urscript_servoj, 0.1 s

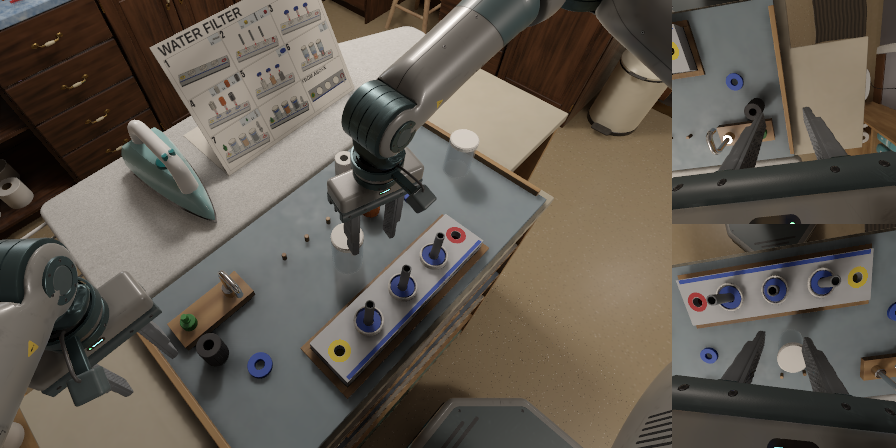R joints 106 16 -106 106 -78 74 -77, 536 1 142, 0 0 -100, 29 96 0, 58. L joints 110 56 -110 100 -80 85 -138, 601 376 176, 0 0 -100, 0 100 0, 58. Torso joints 745. Base. Camera 303 285 738, 41 -37 -83, -70 -71 -3
servoj([1.8463, 0.2741, -1.8583, 1.8464, -1.3687, 1.2971, -1.3376]) # right
rq_move(140) # right
servoj([1.9212, 0.9711, -1.9182, 1.7495, -1.3926, 1.4832, -2.4041]) # left
rq_move(139) # left
set_torso([0.745])
set_base([0.000, 0.000, 0.0000])

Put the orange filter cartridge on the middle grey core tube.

servoj([1.8329, 0.3686, -1.8718, 1.7696, -1.3671, 1.3233, -1.6011]) # right
set_base([0.000, 0.000, -0.0002])
